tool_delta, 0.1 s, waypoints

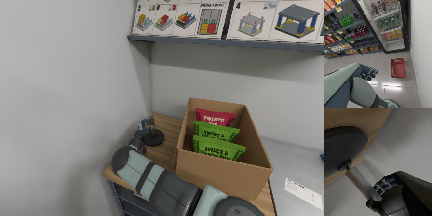R -62 549 662, 75 5 66, -66 2 75, 19, tips 13 23 104, 18 55 105, 3 55 105, -10 55 102. L -432 116 -337, -30 93 21, -29 -30 91, 81, tips 13 10 103, 18 -89 104, 3 -89 105, -11 -90 102. Base. Head -47 33. Camera 1575, 0 54 84, 100 0 0

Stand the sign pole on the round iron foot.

R502500500500500500486t501527489i499484494m500492497r500496499 L500500500500500500500 B500500501
